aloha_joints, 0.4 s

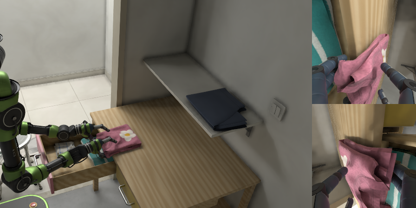R joints -26 -6 85 42 27 138, 603 -44 762, 86 12 -50, -50 -6 -86, 71, tips 0 -44 146, 12 44 147, -12 45 147. L joints -18 -8 87 12 22 166, 600 75 761, 85 -18 -49, 47 -14 87, 72, tips 0 44 146, 12 -43 146, -12 -46 147. Torso joints 547. Base. Camera 53 -1356 2104, 43 69 -58, 88 -46 10
[-0.314, -0.148, 1.526, 0.208, 0.384, 2.894, 0.57, 0.000, 0.044, 0.146, 0.012, -0.043, 0.146, -0.012, -0.046, 0.147, -0.456, -0.101, 1.490, 0.740, 0.477, 2.408, 0.56, 0.000, -0.044, 0.146, 0.012, 0.044, 0.147, -0.012, 0.045, 0.147, 0.547, 0.000, 0.000, 0.000]

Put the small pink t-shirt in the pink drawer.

[-0.311, -0.164, 1.551, 0.187, 0.378, 2.913, 0.47, 0.000, 0.037, 0.146, 0.012, -0.036, 0.146, -0.012, -0.039, 0.147, -0.462, -0.115, 1.513, 0.760, 0.475, 2.387, 0.42, 0.000, -0.032, 0.145, 0.012, 0.033, 0.146, -0.012, 0.034, 0.146, 0.547, 0.000, 0.000, 0.000]
